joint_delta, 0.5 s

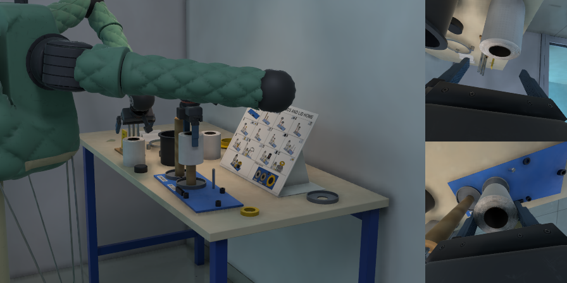R joints 82 47 -93 129 -100 87 102, 573 -125 168, 0 0 -100, -32 -95 0, 76. L joints 110 30 -137 130 70 -97 -9, 581 248 140, 24 69 -68, -95 32 0, 110. Torso joints 682. Base. Camera -720 -1828 697, 61 75 -24, 78 -63 0

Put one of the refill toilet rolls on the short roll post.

R453493466478432464495497 L499500500500499500500500 B500500500
